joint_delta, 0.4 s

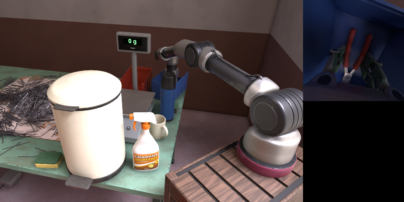R joints 8 79 35 0 65 53, 1030 -258 21, 1 -1 -100, -88 -48 0, 53. Camera -8 550 728, 72 -46 -52, -53 -85 1

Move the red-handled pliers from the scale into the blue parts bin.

R500500502500497500515
